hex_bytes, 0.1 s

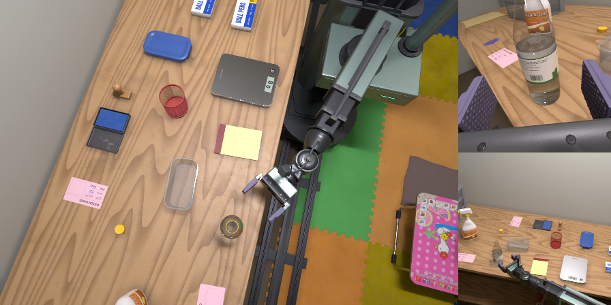R 85 818 66, -76 0 -65, -65 0 76, 94. Camera 935, 0 97 26, 100 0 0

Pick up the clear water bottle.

7C2800800800800800000
